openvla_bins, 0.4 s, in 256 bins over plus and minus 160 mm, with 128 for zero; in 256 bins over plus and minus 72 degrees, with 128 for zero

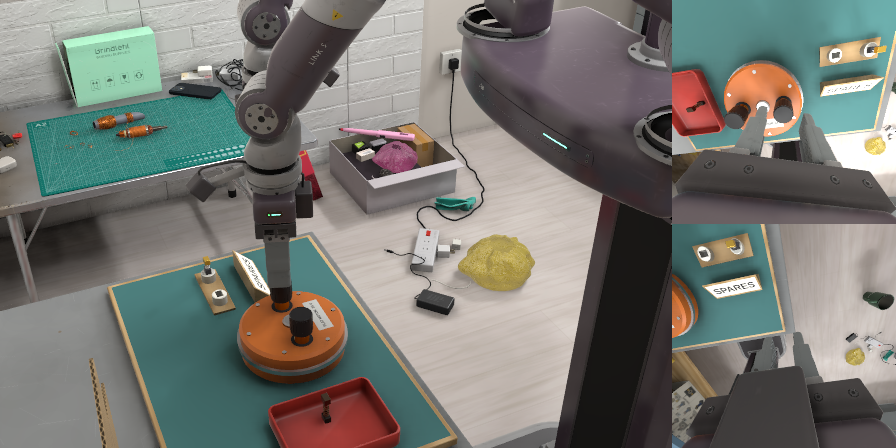R -92 -90 1223, 2 83 56, -40 -50 76, 26. L -73 52 1056, 1 83 55, -8 -55 83, 44. Base. Camera 755, -1 -83 -56

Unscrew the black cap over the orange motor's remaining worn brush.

128 128 128 128 128 128 70 129 133 132 128 128 128 111 128 128 128
